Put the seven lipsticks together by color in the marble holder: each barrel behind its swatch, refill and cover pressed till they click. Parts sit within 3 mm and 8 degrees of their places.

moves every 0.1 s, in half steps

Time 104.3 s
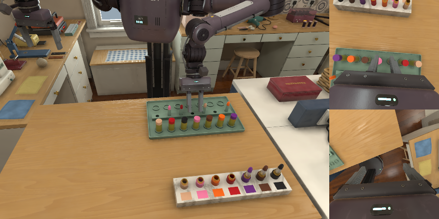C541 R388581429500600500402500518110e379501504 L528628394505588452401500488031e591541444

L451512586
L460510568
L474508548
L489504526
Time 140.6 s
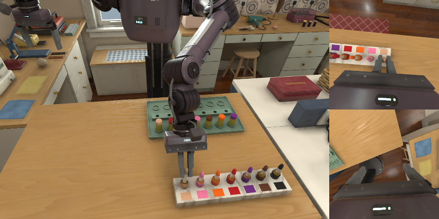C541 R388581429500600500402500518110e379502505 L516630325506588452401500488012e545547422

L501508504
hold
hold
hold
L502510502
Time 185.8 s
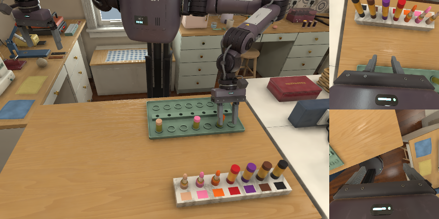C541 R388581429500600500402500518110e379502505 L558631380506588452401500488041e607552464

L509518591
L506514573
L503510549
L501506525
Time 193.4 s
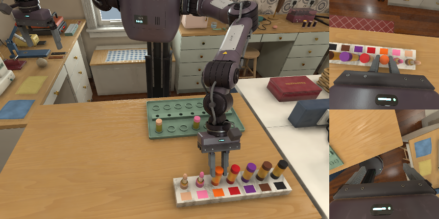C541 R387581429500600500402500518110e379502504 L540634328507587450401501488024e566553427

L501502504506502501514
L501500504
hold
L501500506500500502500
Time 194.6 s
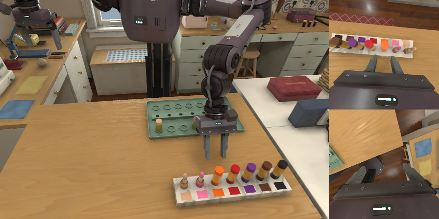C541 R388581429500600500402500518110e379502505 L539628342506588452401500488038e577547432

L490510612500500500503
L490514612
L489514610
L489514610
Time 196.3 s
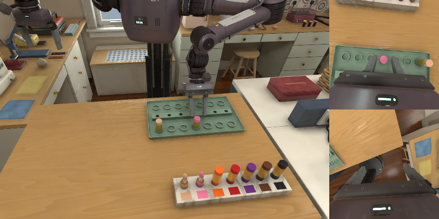C541 R388581429500600500402500518110e379502505 L534636394506588452401500488041e596550448

L500544500
L502538502
L501522504
hold
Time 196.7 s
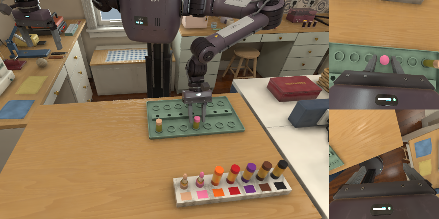C541 R388581429500600500402500518110e379502505 L534644394506588452401500488041e596553447

hold
L500498502500500500460
L500500500500500500460
L500500500500500500460
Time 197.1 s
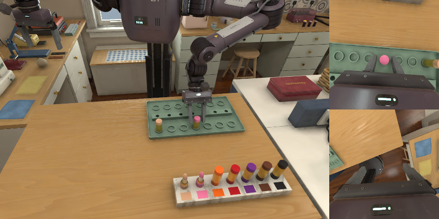C541 R388581429500600500402500518110e379502505 L534644394506588452401500488041e596553447

hold
hold
L501498504500500500467
hold
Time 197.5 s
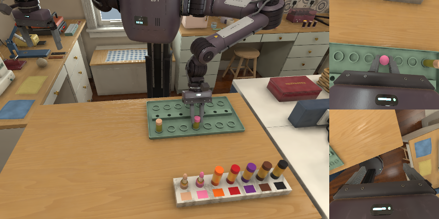C541 R388581429500600500402500518110e379502505 L534645394506588452401500488025e596554447

L500498502
L500494500
L499478496
L498460487
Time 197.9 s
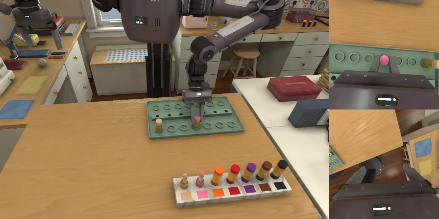C541 R388581429500600500402500518110e379502505 L534643393506588452401500488024e596553447

L496454458
L493456429e476476477
L493460413
L492462407
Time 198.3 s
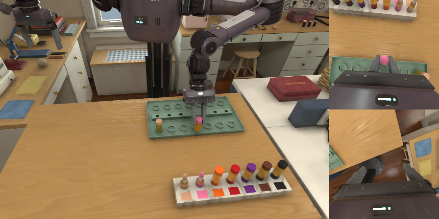C541 R388581429500600500402500518110e379502504 L533633379506588453401500488024e592549443

L492462407
L492462407
L491464409
L491466409e446486465
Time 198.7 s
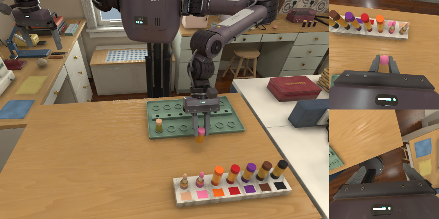C541 R388581429500600500402500518110e379502505 L531626358506588453401500488024e583546436

L492466407e438486463
L492466407e435490467
L493470409
L494474415
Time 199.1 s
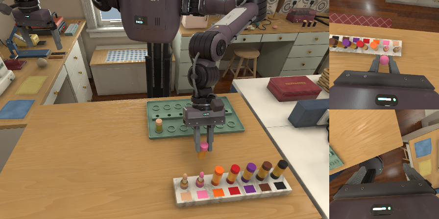C541 R388581429500600500402500518110e379501505 L529619337506588453401500488024e569544429

L496488438
L497502461
L502508482
L502506498
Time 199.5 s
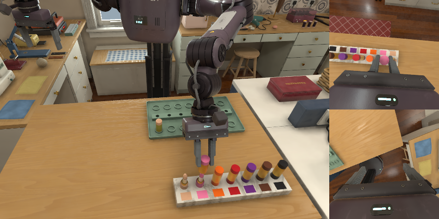C541 R388582429500600500402500518110e379502505 L528618326506588453401500488024e559545425

hold
hold
hold
hold
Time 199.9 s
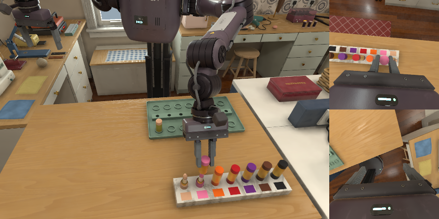C541 R388581429500600500402500518110e379502505 L528619327506588452401500488024e559546425

L503514507488500500500
L502530511480500498500
L504540511486500499500
L501540506494500501500
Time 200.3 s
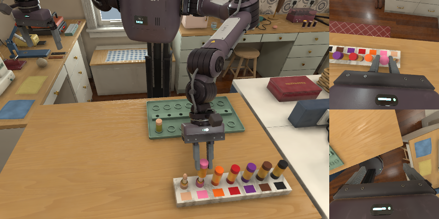C541 R388581429500600500402500518110e379502505 L528626328507583444401500488024e565548426

L499534504
L500524502
L499518504
L501512504
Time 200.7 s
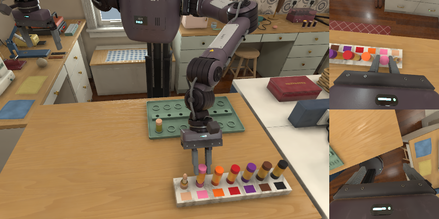C541 R388582429500600500402500518110e379502505 L528632328507582444401500488024e565551426

L504506503
L506502501
L500502498
L494502497
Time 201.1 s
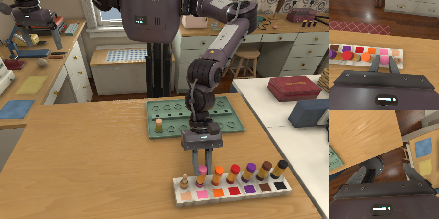C541 R388581429500600500402500518110e379502505 L528632327506582444401500488024e564552426

L499500496
L507498497502500500500
L506500501508500502500
L502504502514500501500
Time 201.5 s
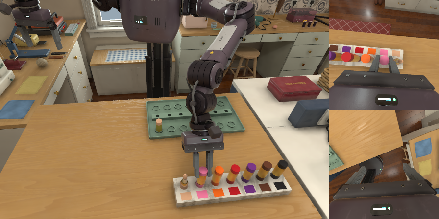C541 R388581429500600500402500518110e379502505 L528633327506585448401500488024e562552425

hold
L498498502504500501500
hold
hold
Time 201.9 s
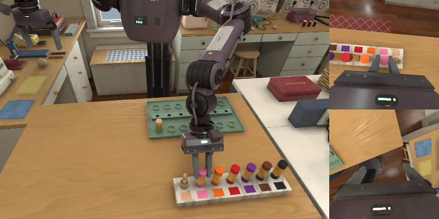C541 R388581429500600500402500518110e379502505 L528633326506587451401500488024e559553424

hold
hold
L502498502
L504498503
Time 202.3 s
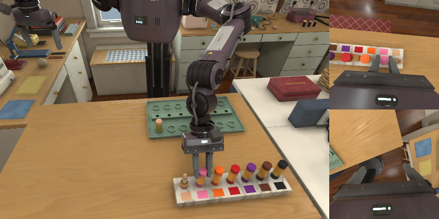C541 R388581429500600500402500518110e379502505 L528633326506587451401500488024e559553424

hold
hold
hold
L502510502502500500500
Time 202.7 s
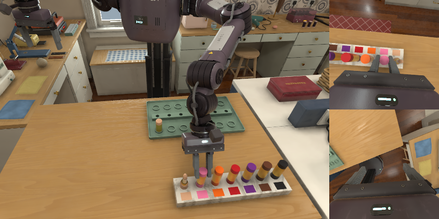C541 R388581429500600500402500518110e379502505 L528633326506587451401500488024e559553424

L502524502
L501530504502500500500
L501538504
L502540502
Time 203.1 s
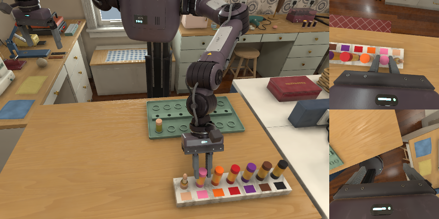C541 R388581430500600500402500518110e379501504 L528634327506587450401500488024e558554424

hold
hold
hold
L503520505
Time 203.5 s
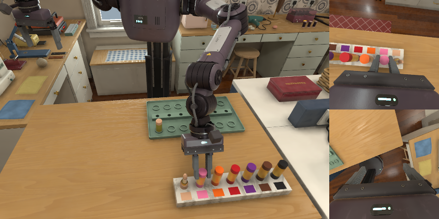C541 R387582429500600500402500518110e379501504 L528634326506587451401500488024e557554424

L503504505504502501514
L503500505
hold
hold
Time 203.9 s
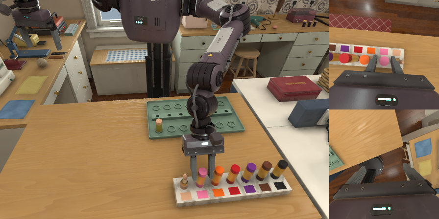C541 R388582428500600500402500518110e379502505 L528634326505588452401500489038e558553424

L501490506500500500500
L501470504
L496452507
L486446528e513466509
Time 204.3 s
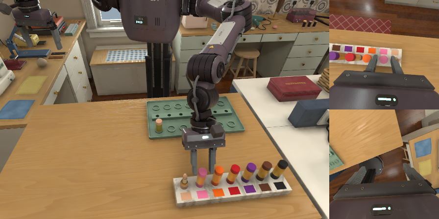C541 R388581429500600500402500518110e379502505 L528627327505588452401500489038e559551424

L475452554
L465478577
L456506591500500500503
L453520597
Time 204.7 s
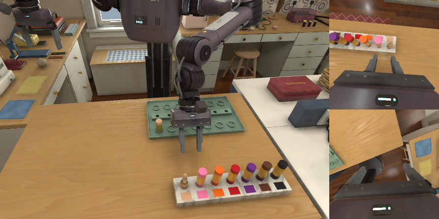C541 R388581429500600500402500518110e379502505 L519624345505587452401500489038e567546428

L451520596
L451522596
L453522597e493502496
L453520597e483500493
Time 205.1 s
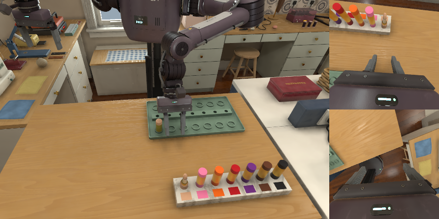C541 R388581429500600500402500518110e379502505 L508629366506587452401500489041e569546428

L451520596
L453520593
L454518587e458484488
L464514568e451470488
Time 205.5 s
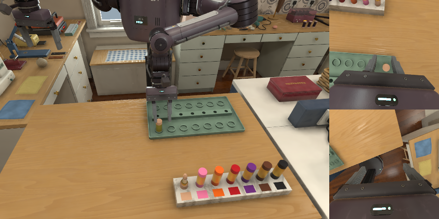C541 R388581429500600500402500518110e379502505 L497633385505587452401500489041e563545426

L478510549e460470494
L491506527
hold
L502498502
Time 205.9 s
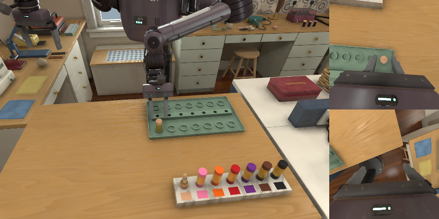C541 R388581429500600500402500518110e379502505 L495634389506588452401500489041e558541425

hold
L502502502
L502520502
L504540503
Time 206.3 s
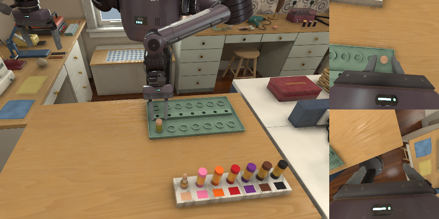C541 R388581429500600500402500518110e379502505 L495638390506588452401500489041e557543425

L502544500
L502538500
L502522502
hold
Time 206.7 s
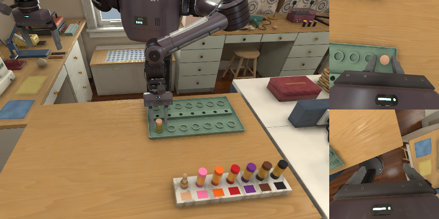C541 R388582429500600500402500518110e379502505 L495645389506588452401500489041e556547424

L502498502
L502498502500500500460
L502498500500500500460
L502498500500500500460
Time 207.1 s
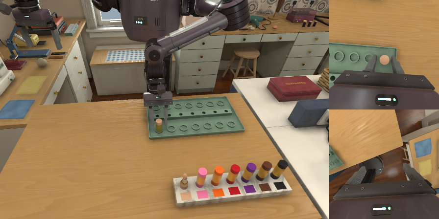C541 R388581429500600500402500518110e379502505 L495644389506588452401500489041e556547424

hold
hold
L502498502500500502471
hold
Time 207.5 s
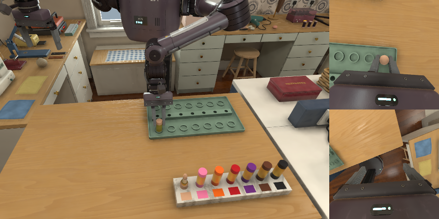C541 R388582429500600500402500518110e379502505 L495644389505588452401500489025e556547424

hold
L502496500
L503480496
L506460489
